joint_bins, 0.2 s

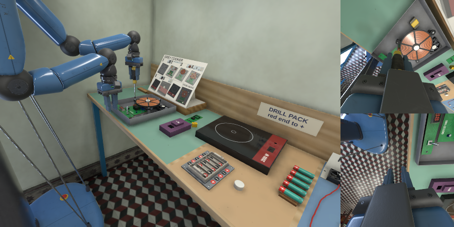R joints -16 -12 117 0 -105 -82, 349 -138 972, 0 0 -100, 99 15 0, 24. L joints -17 30 77 0 -107 51, 585 61 1046, 0 0 -100, 55 -83 0, 30. Torso joints 845. Base. Camera 80 -840 1295, 61 67 -43, 76 -65 7

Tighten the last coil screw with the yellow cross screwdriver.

128 128 128 128 128 128 65 128 129 127 128 128 216 1 128 128 128 128
